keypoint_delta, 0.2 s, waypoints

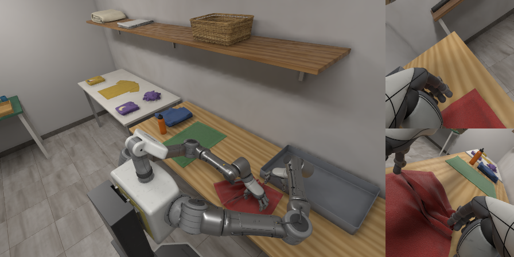R 382 1027 802, -2 100 1, -73 -2 69, 83, tips 11 2 134, 25 102 137, 6 100 136, -11 99 131. L 234 1028 695, -3 100 2, -73 -4 68, 79, tips 11 -4 134, 25 -100 136, 7 -98 135, -11 -100 132. Base. Camera 1131, -5 58 81, 100 9 0

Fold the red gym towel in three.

R510517490490502510500496499t501503500i500495499m500495500r500495500 L517514473510503491501498502t501496500i500503500m500505500r500504500 B500500500
